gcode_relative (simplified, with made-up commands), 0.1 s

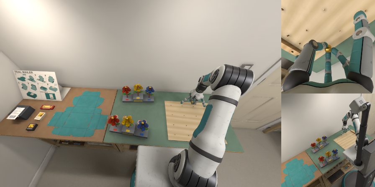R 607 -239 120, 0 -1 -100, 99 -11 0, 17, tips 0 -15 146, 95 -31 142, 10 13 147, -10 14 146, -98 -32 141. Base. Camera 20 190 895, 64 4 -76, 6 -100 0

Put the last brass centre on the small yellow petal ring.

G91 G1 X3.6 Y22.7 Z7.3 A0.0 B0.0 C-3.4 S2.3
